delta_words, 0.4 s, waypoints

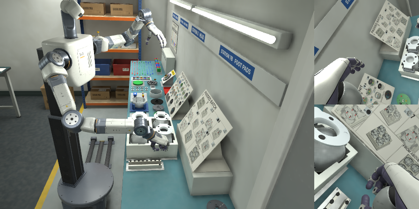R 50 799 960, 5 100 2, 96 -6 26, 4, tips 17 33 106, 18 61 108, 7 43 74, -10 40 66, -21 40 59. L -5 357 1564, 0 100 0, -81 0 59, 96, tips 15 21 118, 21 -114 119, 4 -115 121, -13 -115 117, -28 -113 96. Base. Camera 929, 2 47 88, 100 -4 0

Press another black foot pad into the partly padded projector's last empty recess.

R down 77 tipaway 0i500500500m500500500l500500500 L away 1t500500500i500499499m500499499r500501500l500500500 B500500500
